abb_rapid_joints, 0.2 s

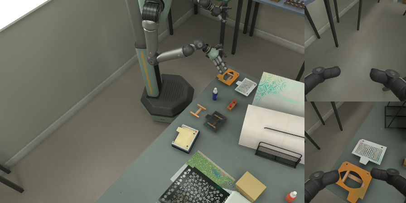R joints -8 10 9 128 -33 -63 125, 557 -258 998, 79 4 -61, 2 -100 -3, 46, tips 0 -33 129, 23 103 129, 0 31 130, -23 103 129. L joints -6 52 -30 128 8 -52 138, 532 246 963, 82 -6 -57, -8 -100 -1, 43, tips 0 31 129, 23 -102 129, 0 -30 131, -23 -102 129. Torso joints 830. Base. Camera 564 -1557 2293, -26 55 -80, 96 24 -15
T_ROB_R: MoveAbsJ [-8.5,9.5,8.5,127.5,-33.1,-63.0,124.9], vmax, fine, tool0;
T_ROB_R: g_MoveTo 45.7;
T_ROB_R: Set_thumb [0.0,-32.9,128.6];
T_ROB_R: Set_index [23.0,102.8,129.1];
T_ROB_R: Set_middle [0.0,30.5,130.2];
T_ROB_R: Set_ring [-23.0,102.8,129.1];
T_ROB_L: MoveAbsJ [-6.1,52.1,-30.4,127.7,8.2,-51.7,137.6], vmax, fine, tool0;
T_ROB_L: g_MoveTo 43.4;
T_ROB_L: Set_thumb [0.0,31.3,128.7];
T_ROB_L: Set_index [23.0,-102.3,129.4];
T_ROB_L: Set_middle [0.0,-29.8,130.9];
T_ROB_L: Set_ring [-23.0,-102.3,129.4];
Set_torso [830.4];
Set_base [0.0,0.0,0.0];

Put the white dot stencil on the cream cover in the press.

T_ROB_R: MoveAbsJ [-3.0,6.5,9.4,122.7,-37.7,-70.6,128.6], vmax, fine, tool0;
T_ROB_R: g_MoveTo 46.0;
T_ROB_R: Set_thumb [0.0,-33.0,128.5];
T_ROB_R: Set_index [23.0,102.7,129.1];
T_ROB_R: Set_middle [0.0,30.8,130.3];
T_ROB_R: Set_ring [-23.0,102.7,129.1];
T_ROB_L: MoveAbsJ [-6.0,52.0,-30.4,127.6,8.0,-51.7,137.8], vmax, fine, tool0;
T_ROB_L: Set_thumb [0.0,31.7,128.7];
T_ROB_L: Set_index [23.0,-102.4,129.4];
T_ROB_L: Set_middle [0.0,-29.9,130.8];
T_ROB_L: Set_ring [-23.0,-102.4,129.4];
Set_base [0.1,-0.3,0.0];
